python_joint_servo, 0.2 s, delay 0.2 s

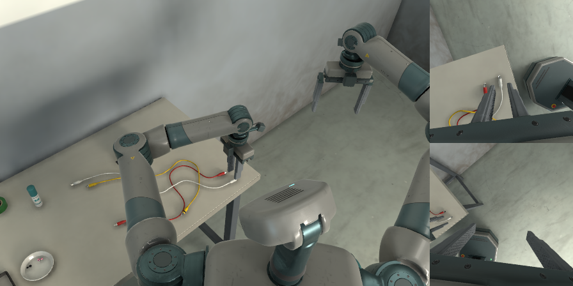R joints 112 32 -94 74 -74 103 -137, 688 -237 1115, 0 0 -100, 0 -100 0, 128. L joints 80 24 -81 98 82 -96 18, 606 76 861, 0 0 -100, -81 -59 0, 30. Torso joints 635. Camera -279 138 1943, 69 1 -73, 4 -100 3
right.servo_j([1.962, 0.553, -1.639, 1.289, -1.290, 1.793, -2.385])
right.gripper.move(0.128)
left.servo_j([1.405, 0.424, -1.406, 1.708, 1.431, -1.684, 0.319])
left.gripper.move(0.030)
torso.move(0.635)

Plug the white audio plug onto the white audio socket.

left.servo_j([1.348, 0.430, -1.431, 1.698, 1.368, -1.635, 0.311])
